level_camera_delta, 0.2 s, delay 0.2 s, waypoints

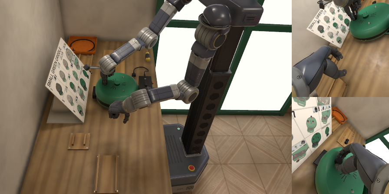R -154 968 1117, 0 100 0, -15 0 99, 20, tips 16 29 124, 23 64 126, 6 64 125, -10 43 56, -22 42 51. L -48 929 815, 0 100 0, 82 0 -57, 41, tips 15 -19 125, 24 -74 125, 6 -75 125, -10 -40 66, -21 -39 59. Base. Camera 1092, 5 69 72, 100 -8 0

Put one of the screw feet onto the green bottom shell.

R500498498500484501504t500498500i500503500m500502500r501500500l501500501 L500500500500502500499t500500500i500500500m500500501r500500500l500500500 B500500500
